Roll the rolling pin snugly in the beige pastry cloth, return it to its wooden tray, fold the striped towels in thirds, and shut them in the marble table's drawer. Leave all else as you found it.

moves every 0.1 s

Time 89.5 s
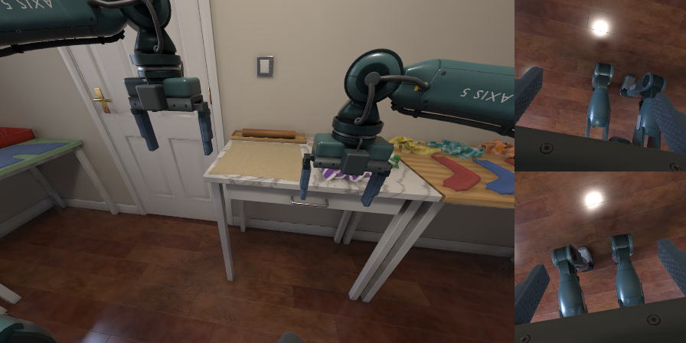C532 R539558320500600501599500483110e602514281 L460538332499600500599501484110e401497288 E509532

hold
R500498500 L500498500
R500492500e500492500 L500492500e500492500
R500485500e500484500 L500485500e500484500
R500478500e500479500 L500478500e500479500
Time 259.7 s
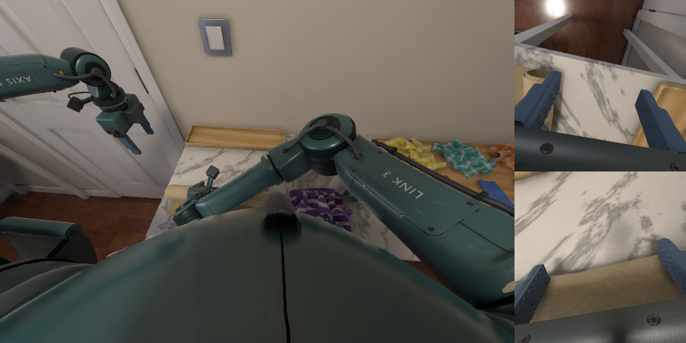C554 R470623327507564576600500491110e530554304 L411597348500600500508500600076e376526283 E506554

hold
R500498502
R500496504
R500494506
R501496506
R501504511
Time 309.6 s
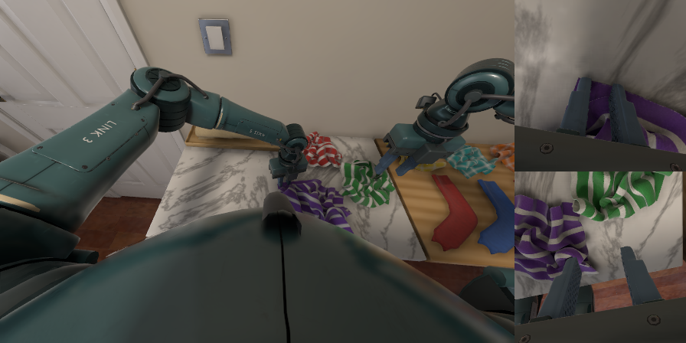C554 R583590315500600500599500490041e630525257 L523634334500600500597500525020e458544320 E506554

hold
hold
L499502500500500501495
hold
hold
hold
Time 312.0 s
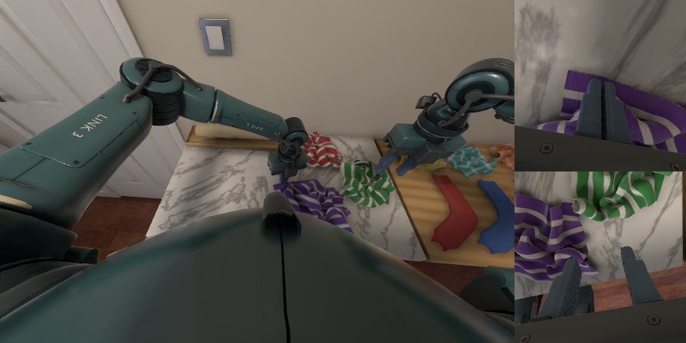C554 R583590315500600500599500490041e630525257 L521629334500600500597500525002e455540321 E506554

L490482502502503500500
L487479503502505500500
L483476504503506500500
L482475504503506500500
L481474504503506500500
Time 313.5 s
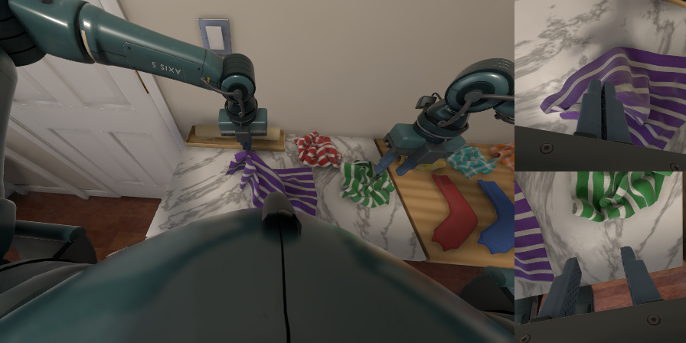C554 R583590315500600500599500490041e630525257 L490592340502598519600499498002e420513315 E506554

L475479505504505501500
L475478505505505501500
L477480505505504501500
L485488503e486493490
L495496501501501500500
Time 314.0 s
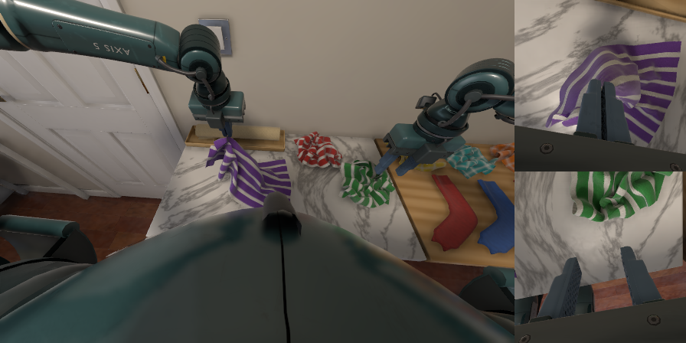C554 R583590315500600500599500490041e630525257 L478582343503597526600500490002e408509308 E506554

hold
L500500501
hold
hold
hold
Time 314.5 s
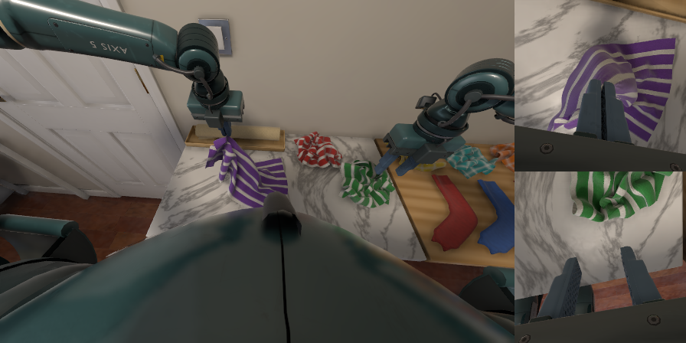C554 R583590315500600500599500490041e630525257 L478582343503596526599500490002e407509308 E506554

hold
hold
hold
hold
L493510501498500500500
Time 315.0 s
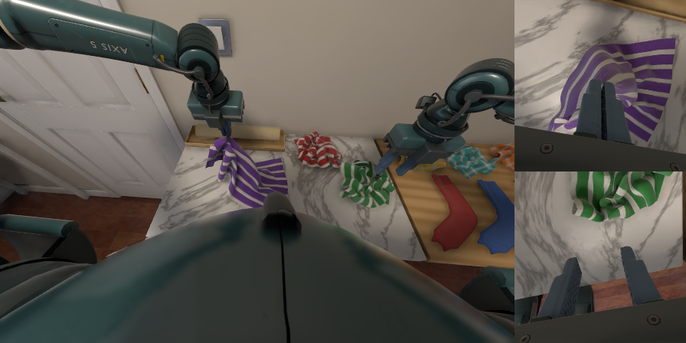C554 R583590315500600500599500490041e630525257 L478582343503596526599500490002e407509308 E506554

L487519503497500500500
L483524504497500500500
L484523503497500501500
L484523503497500501500
L484523504497500500500
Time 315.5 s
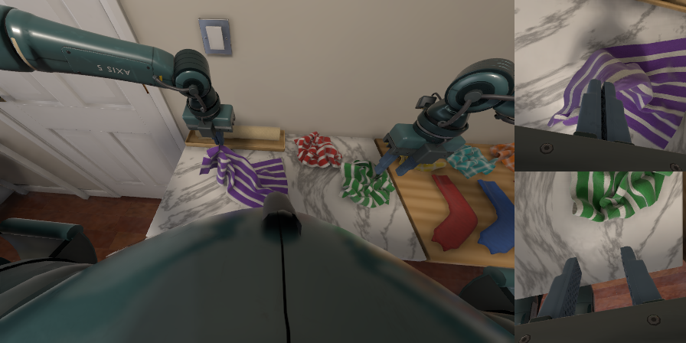C554 R583590315500600500599500490041e630525257 L470594344502598521600500490002e403515308 E506554

L484523503496500500500
L484523504496500501500e494508499
L484523503497500501500
L485523504497500500500
L487523503496500500500
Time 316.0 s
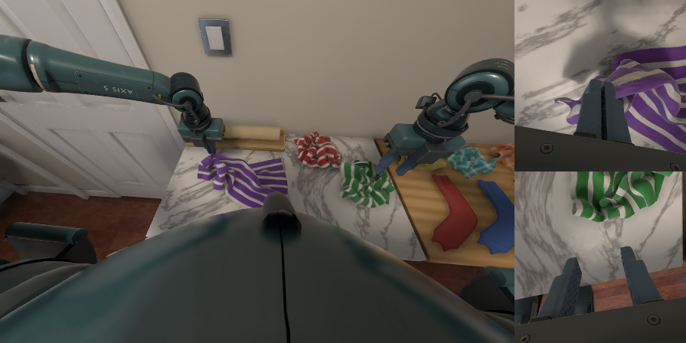C554 R583590315500600500599500490041e630525257 L461606346501599514600500490002e400522307 E506554

L489522503496500500500
L491521502497500501500
L491521502497500501500
L491521503497500500500
L491522502496500500500
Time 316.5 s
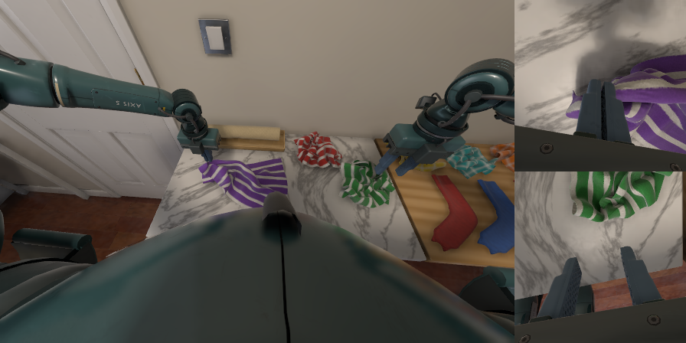C554 R583590315500600500599500490041e630525257 L456618348501600508600500490002e399528308 E506554

L491522502496500500500
L491521503496500501500
L491521503497500501500
L492520502497500500508
L495513501498500500500
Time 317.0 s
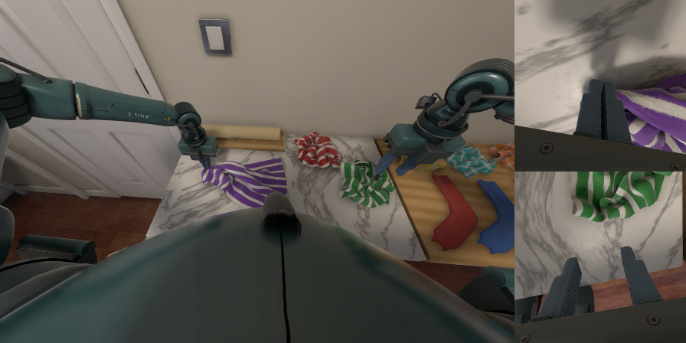C554 R583590315500600500599500490041e630525257 L451629349500600501600500490006e401534310 E506554

Le503501502
L500500500
L500500500500500500511
hold
hold
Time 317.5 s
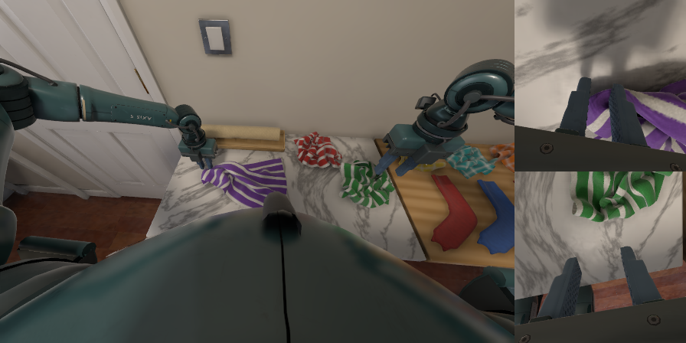C554 R583590315500600500599500490041e630525257 L451631349500600500600500490020e401535310 E506554

hold
L500499500500500500510
hold
L500500500
hold
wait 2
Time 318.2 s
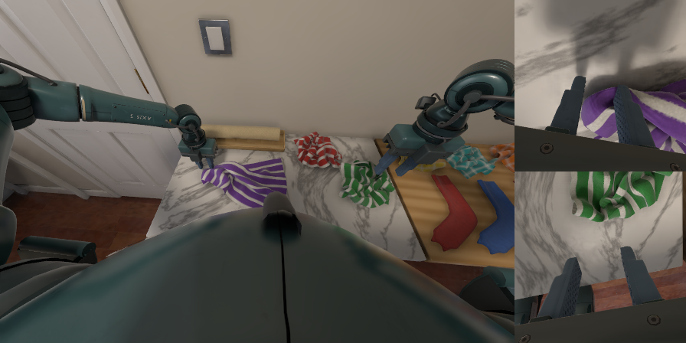C554 R583590315500600500599500490041e630525257 L451630349500600500600500490030e401535310 E506554

R487505495500507500500 L501486501500502500500
R475509490500515500500 L503473502500505500500
R469511488500518500500 L506468503500506500500
R470510490500518500500 L509474502500506500500
R470510492500518501500 L516481503500507500500
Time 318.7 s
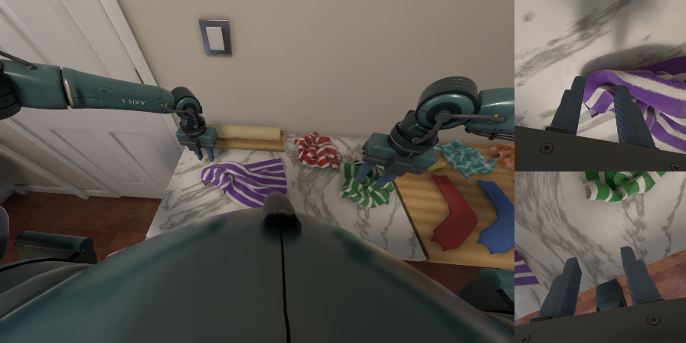C554 R570595311500600500593500464041e627524263 L454618350500600500598500481030e400530309 E506554

R471508492500518501500 L521489503500507500500e516492509
R471507493500518500500 L526495504500507500500
R472507495499518500500 L529498504500507500503
R472507495499518500500 L530499504500507500500
R472506495500518500500 L531499504500507500500
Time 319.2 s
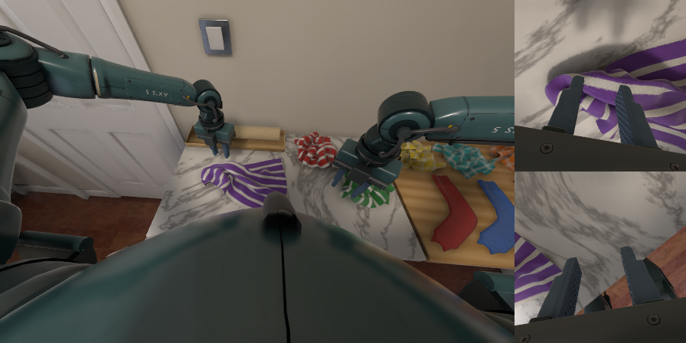C554 R555598308500600500577500436041e621523275 L469616352500600500595500469033e411528315 E506554

R472506495500518500500e481496524 L530500503500507500500
R471506495500518500500e480496524 L530500503500507499500
R471507495500518500500e479498524 L530500504500507499500
R471507494500518500500 L530499504500507500500
R472506495500518500500 L530499504500507500500
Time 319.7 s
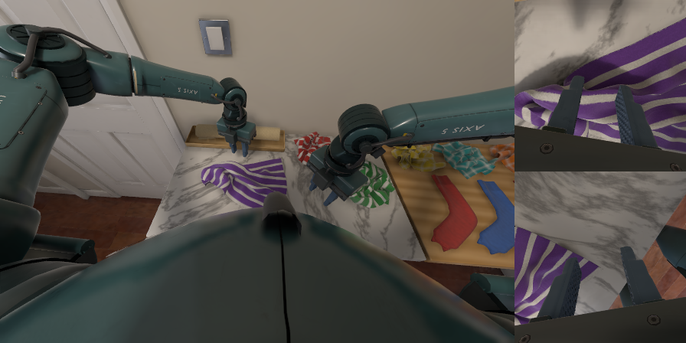C554 R541602305500600500555500417041e610522288 L483615354500600500591500458033e424530320 E506554

R472506495500518500500 L530499504501507500500
R472506495500518500500 L530500504501507500500
R472506495500518500500 L530500504500507500500
R472507495500518500500 L530500504500507500500
R471507495500518500500 L530499504500507500500
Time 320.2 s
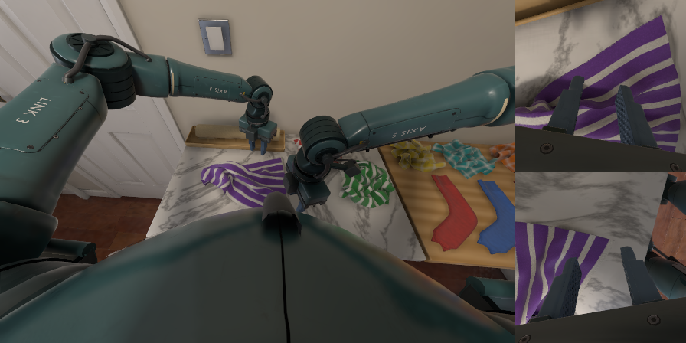C554 R524605303500600500522500402041e596525299 L501615356500600500584500445033e438533322 E506554

R471506495500518500500 L530499504500507499500
R472506495500518500500 L530499504500507499500
R472506496500518500500e470504512 L530500504501508500500
R473506496500516500500 L528500503501507500500e530504498
R483504497500510500500 L517500502500504500500
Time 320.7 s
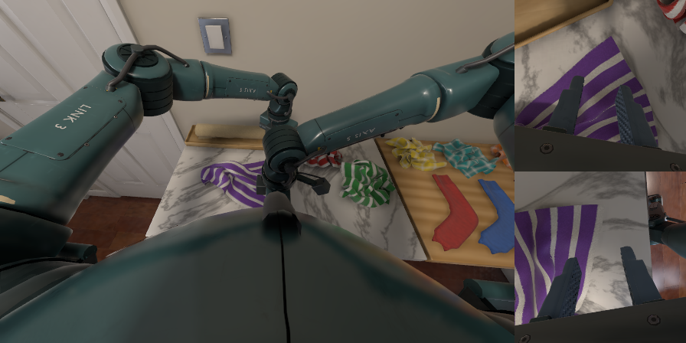C554 R509608300500600500491500400041e580527306 L516614358500600500576500435033e453537321 E506554

hold
hold
hold
hold
hold
R504508503501503500497 L501505500
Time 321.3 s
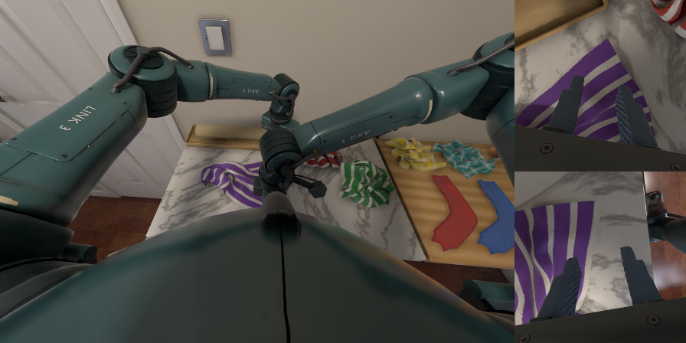C554 R509609300500600500490500400041e579527307 L516615358500600500576500435033e455537321 E506554

R508517505501505500496 L501511500500499500500
R510521506500506500500 L502514499
R510521506500506500500 L501514499500499500500
R510521506500506500500 L501514499501499500500
R510521506500506501497 L501514500
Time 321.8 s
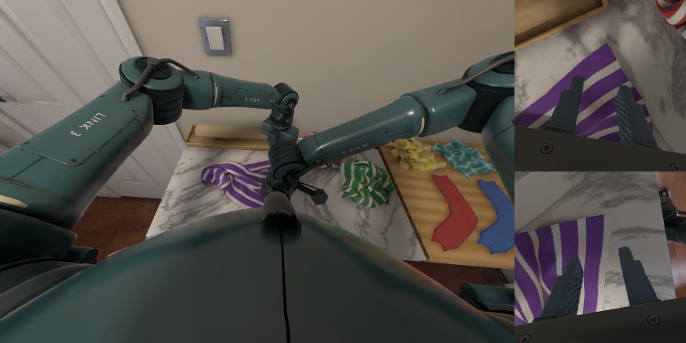C554 R514619303500600501480501402037e582533307 L517621358500600500577500436033e457541321 E506554

R510521506500506501500 L501514500500498500500
R509520506500506500500 L501514500
R505519503 L501515499
R502517501 L501515500
R500516500 L500515500
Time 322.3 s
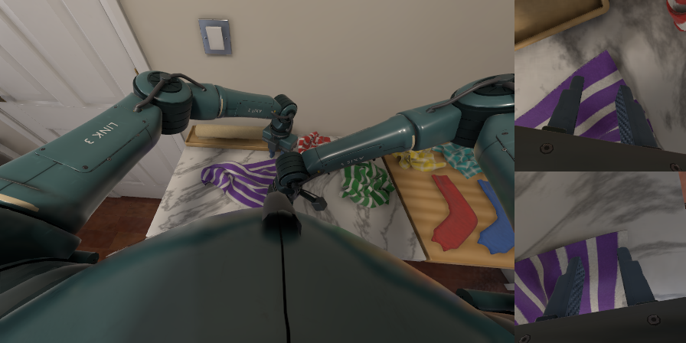C554 R518629305500600500473500404034e584540306 L517629358500600500578500437033e459546320 E506554

R500514500 L500515500
R499511500 L500511500
R500507501 L500507500
R500505500 L500505500
R500504499 L500505500
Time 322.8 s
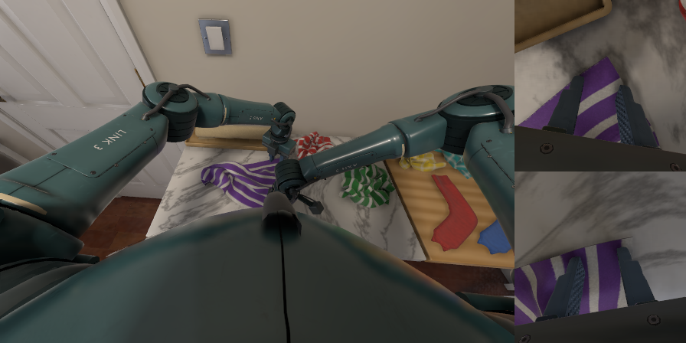C554 R518634305500600500473500404034e583543306 L517634358500600500578500437033e460549319 E506554

L500503500500500500497
L500503500500500500509
hold
hold
hold
hold
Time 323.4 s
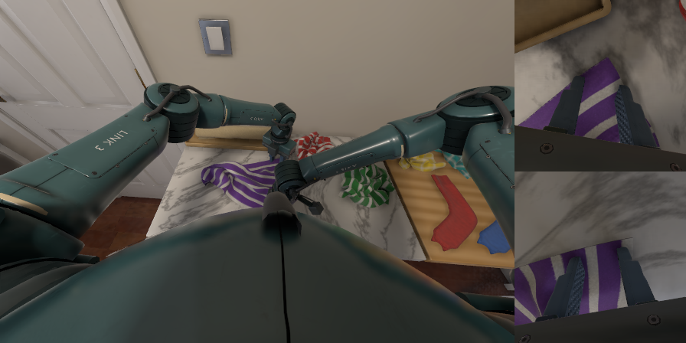C554 R517635305500600501473501404034e583544306 L517634358500600501578501437032e461549319 E506554

R500502500499500500495 L499503500500500499495
hold
L500502500499500500500
hold
R501502499500500500496 L500502499500500500497
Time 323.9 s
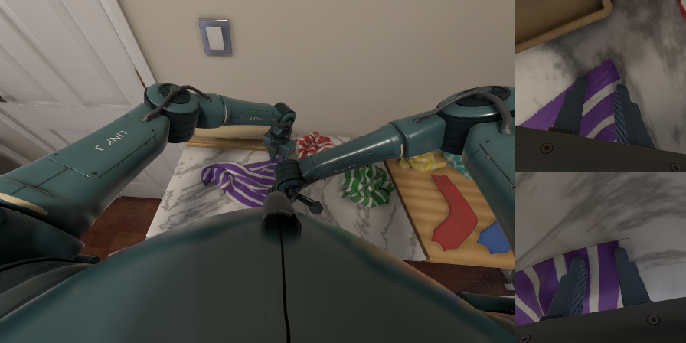C554 R517635306500600501473501404026e583544306 L517634358500600501578500437025e461549319 E506554

hold
hold
L500502500499500500500
R500502500499500500497 L500502500499500500497
hold
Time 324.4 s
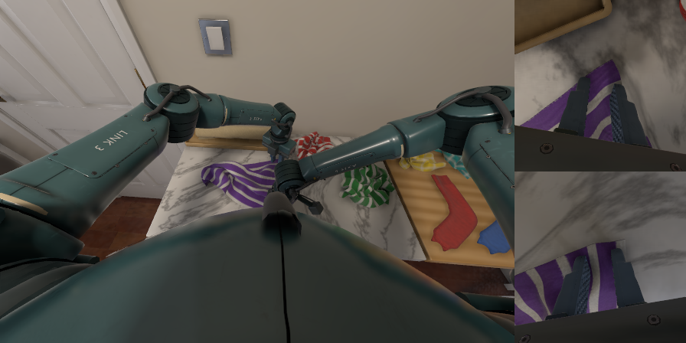C554 R517635305500600501473501404023e583544306 L517634358500600501578500437022e461549319 E506554

hold
hold
R501502499500500500495 L500502499500500500496
hold
hold
hold
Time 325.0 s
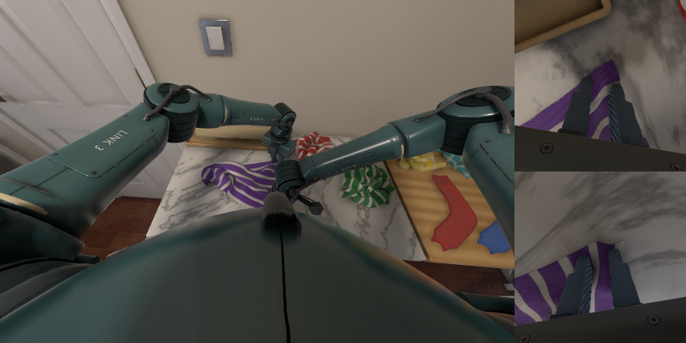C554 R517635305500600501473501404019e583544306 L517634358500600501578501437018e461549319 E506554

R500502500499500500497 L499502500499500500497
hold
hold
hold
R501502499500500500495 L499502500500500500496
hold
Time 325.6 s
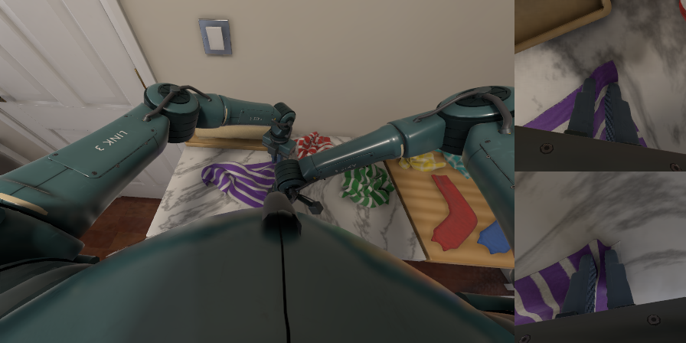C554 R517635305500600501473501404011e583544306 L517634358500600500578500437011e461549319 E506554

hold
hold
R501502500500500500497 L500502500500500500497
R501502500500500500497 L500502500500500500504
R500502499499500500497 L500502500500500500504
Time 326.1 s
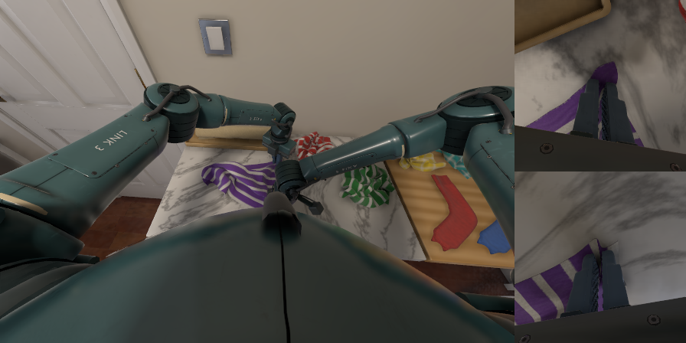C554 R517635306500600501473501404003e584544306 L517634358500600500578500437003e461549319 E506554

L499502500500500500504
L499502500500500500504
hold
R500502499500500500497
hold
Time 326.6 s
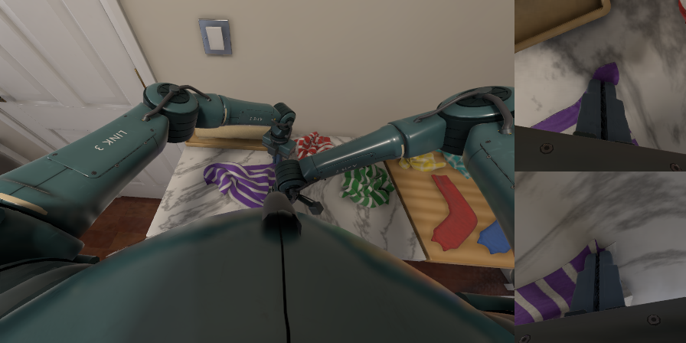C554 R517635306500600501473501404002e583544306 L517634358500600500578500437002e460549319 E506554

hold
R500495500499499500504 L497495500500499500500
R499489501499498500500 L494489501500498500500
R498485501500497500500 L493484502500498500500
R498484501500497500500 L493484500500498500500
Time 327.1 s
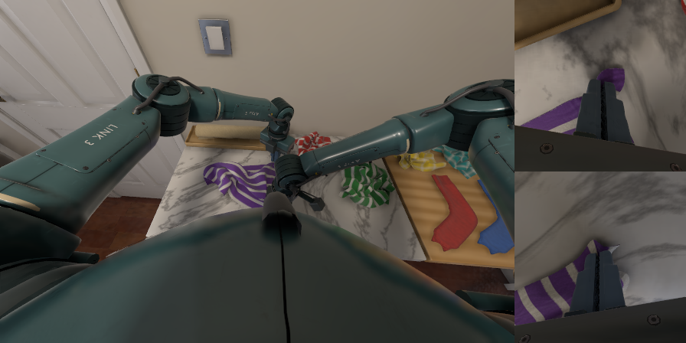C554 R517630306500600501475500403002e584541306 L515630358500600500579500439002e457546320 E506554

R498483501499497500500 L492483500500498500500
R499482502499496499500e499486501 L490482501500498500500
R500479504502492499500 L488479501501496500500
R501477504504488499500 L486476500503493499500
R502475505504486498500 L484473499504492499500
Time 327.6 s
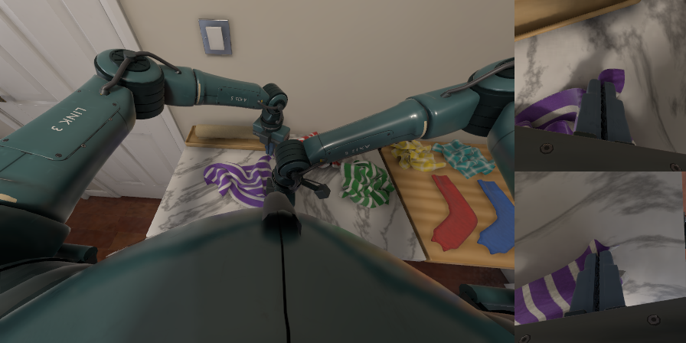C554 R517619307501600503489503401002e584534306 L509619358501600504584501446002e449538322 E506554

R503473507504485498500 L482472499505492499500
R503472507504485498500 L482472500505492499500e476472498
R503472507504486498500 L482473500504492499500
R502472507505486498500e503477495 L482472500504492499500
R502473507505485498500e505476494 L481472500504492499500
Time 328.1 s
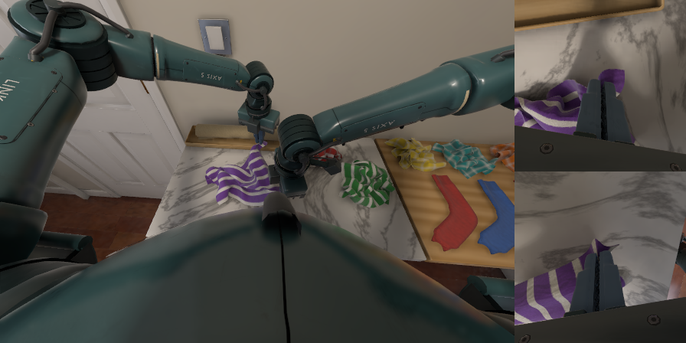C554 R518604311502599512516512402002e586522304 L499604358502599513591503459002e436525321 E506554

R502472507504485498500 L482472499504492499500
R503472508504485498500 L483472499504492499500
R504472509505485497500 L485472498505492499500
R505472511506485496500 L487471497506491497500
R505472512506485494500 L489471497507491497500
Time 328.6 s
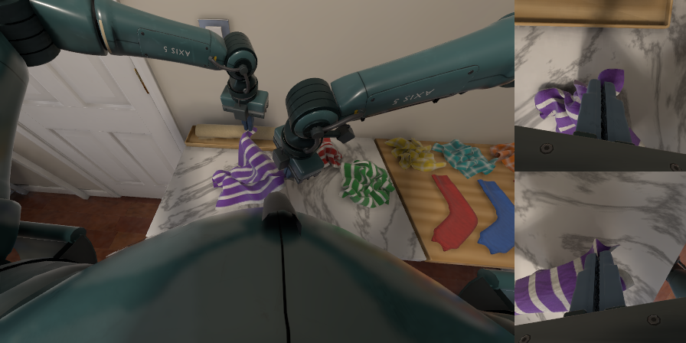C554 R520589316504597522543518412002e589512300 L491588357504597523596503474002e424514317 E506554

R505472512506485494500 L489471497506491496500
R506471512506485494500 L490471496506491496500
R506471513507485494500e505482489 L490471496506491497500e485481487
R505471513507485495500e504482489 L490471496507491497500e487481486
R505471512506486495500 L489471496507491496500
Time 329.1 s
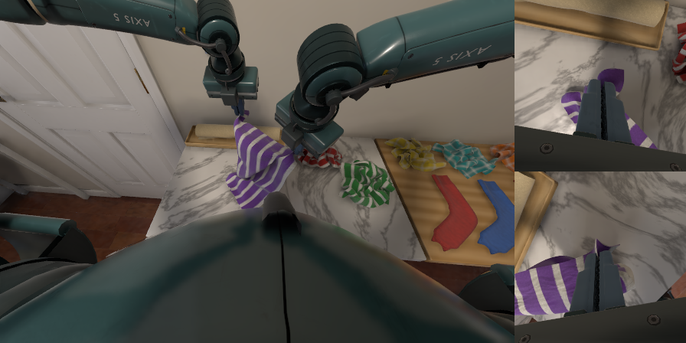C554 R523575322506594534565522427002e591503295 L487574355505594534599499488002e416505310 E506554

R505471512506486494500 L489471496506491496500
R505471513506485494500 L489471496506491497500
R505471513507485494500 L490471497506491497500
R504470513507485494500 L491470497507491496500
R503470513507487493500 L493470496507492496500
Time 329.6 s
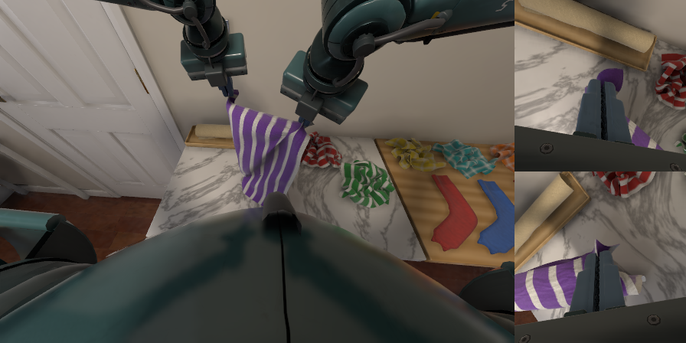C554 R525557329506588547586520452002e595498289 L481557353505588547599491505002e408499303 E506554

R503469514507489493500 L494469496507493496500e491487485
R503469514507490492500 L495469496507494495500e492487485
R502469514507490492500 L496469496507494495500
R501469513507490492500e498487491 L497469496508494495500
R502469513507490492500 L496469497508494495500
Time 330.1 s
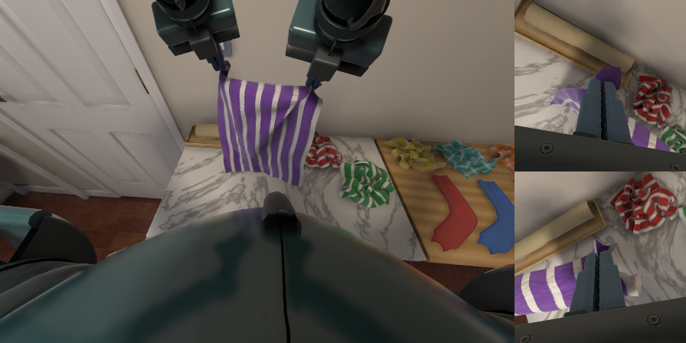C554 R527541336508580559595512471002e595492285 L479541351507580560597481515002e404493295 E506554

R502468514507490492500 L497468496507495495500
R502468514508490492500 L497468496507494495500
R501469514508490492500 L496468496507494495500
R501471513507490492500 L496471497507495496500
R501481508504494495500 L498482498505497498500e499493491
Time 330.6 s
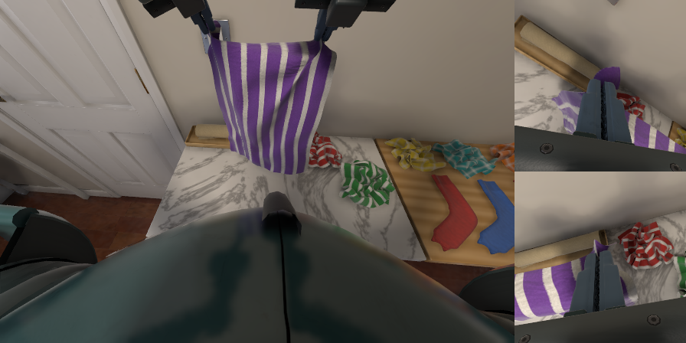C554 R528526343507572569599501488002e595488281 L477525349507572569594471520002e401489290 E506554

L499494500
hold
L500500500
hold
R500500500
